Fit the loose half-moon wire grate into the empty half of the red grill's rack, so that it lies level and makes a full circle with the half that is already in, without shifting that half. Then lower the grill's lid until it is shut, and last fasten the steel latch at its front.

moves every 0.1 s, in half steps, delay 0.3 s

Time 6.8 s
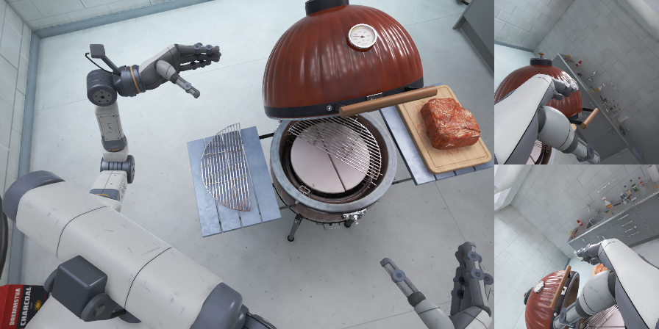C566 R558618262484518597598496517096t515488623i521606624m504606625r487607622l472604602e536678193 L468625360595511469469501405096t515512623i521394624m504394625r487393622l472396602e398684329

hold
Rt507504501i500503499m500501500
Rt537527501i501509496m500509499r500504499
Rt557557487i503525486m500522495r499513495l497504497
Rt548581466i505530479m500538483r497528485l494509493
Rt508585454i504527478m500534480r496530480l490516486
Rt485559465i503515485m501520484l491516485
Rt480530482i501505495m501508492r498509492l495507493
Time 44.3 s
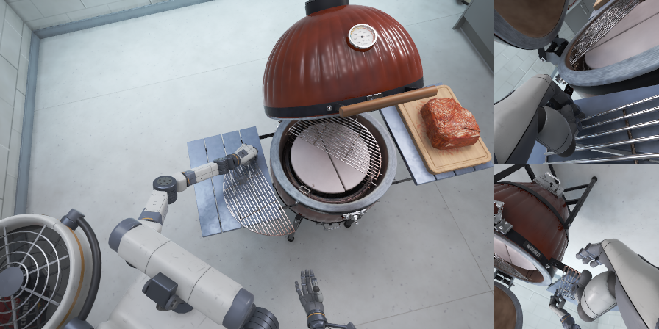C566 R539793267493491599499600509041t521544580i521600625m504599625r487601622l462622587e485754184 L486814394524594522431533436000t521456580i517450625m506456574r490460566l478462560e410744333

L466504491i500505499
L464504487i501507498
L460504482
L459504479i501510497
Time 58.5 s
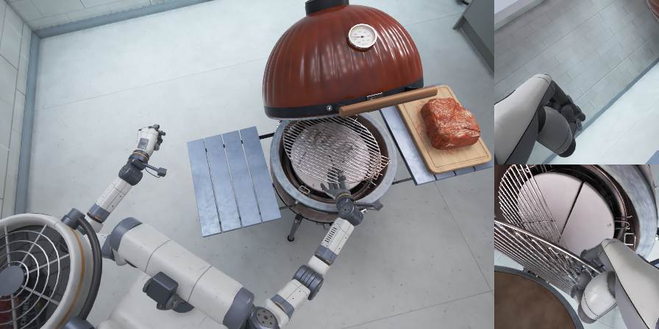C566 R569772360494495600499600505008t520542582i523566627m503563628r488563624l462622587e529754258 L399747393515575565484567427000t521456580i518454624m506456574r490460566l478462560e352730287

hold
R498496499
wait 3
R498500499 L498504499
R498512499e501518498 L498516499e500516500
R498528499e501536498 L498532499e500534500
R498540499e498544499 L500544500e500546500
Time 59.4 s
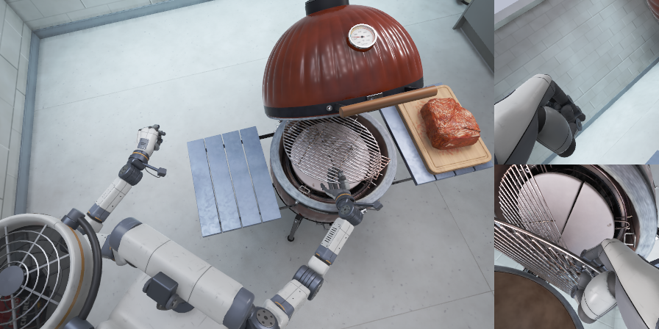C566 R569772360494495600499600505008t520542582i523566627m503563628r488563624l462622587e529754258 L399747393515575565484567427000t521456580i518454624m506456574r490460566l478462560e352730287

R498544499e497544501 L500548500e503548499
R498542499e497542501 L498546499e501544498
R498536499e498540499 L499540497e500540500
R500530500e500540500 L499536497e500536500
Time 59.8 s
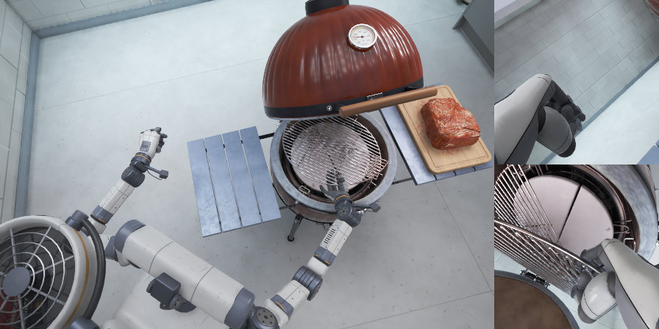C566 R569779360494495600499600505008t520542582i523566627m503563628r488563624l462622587e529760258 L399754393515575565484567427000t521456580i518454624m506456574r490460566l478462560e352736286

R500530500e500540500 L499534497e499536502
R500524500e501540498 L500530500e496534503
R498512499e501528498 L500516500e496520503
Re498512499 Le497506501
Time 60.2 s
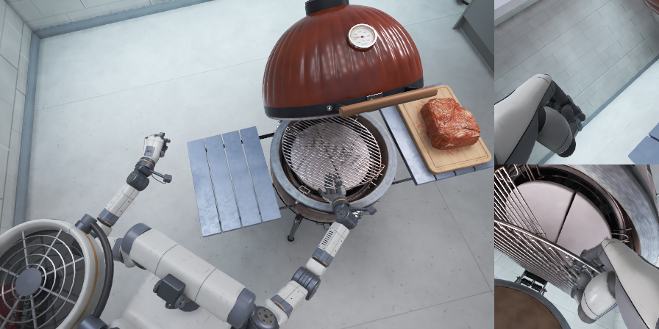C566 R569788360494495600499600505008t520542582i523566627m503563628r488563624l462622587e529768258 L399763393515575565484567427000t521456580i518454624m506456574r490460566l478462560e352746286

hold
hold
L498500499
hold
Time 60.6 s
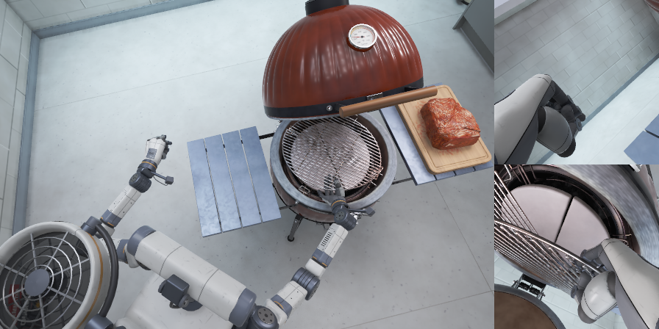C566 R569792360494495600499600505008t520542582i523566627m503563628r488563624l462622587e529774258 L399767393515575565484567427000t521456580i518454624m506456574r490460566l478462560e352750287

R499500497
R501506498
R501512498503502502500
R501514498
R500516496
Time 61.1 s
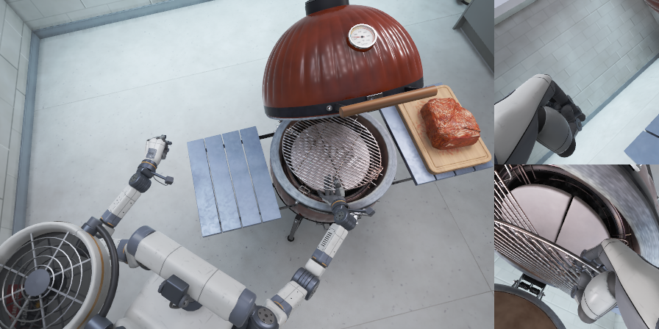C566 R569793360494495600499600505008t520542582i523566627m503563628r488563624l462622587e529774258 L399767393515575565484567427000t521456580i518454624m506456574r490460566l478462560e352750287

R500518496
R501518498502502501500
R498520499
R497512501499500502500
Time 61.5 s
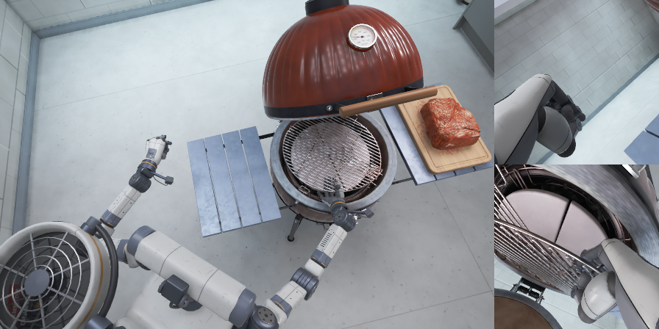C566 R569797359495496600499600504008t520542582i523566627m503563628r488563624l462622587e528775258 L399767393515575565484567427000t521456580i518454624m506456574r490460566l478462560e352750287

R497504501493500505500
R498500499491502509500
R499500497494502510500
R499502497495502513500
